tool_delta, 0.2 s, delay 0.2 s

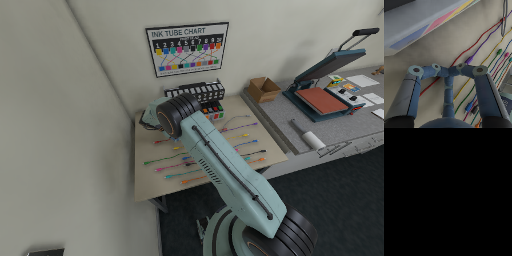R -71 690 488, 59 79 16, 60 -30 -74, 0, tips 0 -5 132, 6 3 133, -5 5 132. Base. Head -14 52. Camera 1556, 0 78 62, 100 0 0

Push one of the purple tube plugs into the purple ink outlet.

R464464461500500500501t500511492i484491487m513490488 B500500500
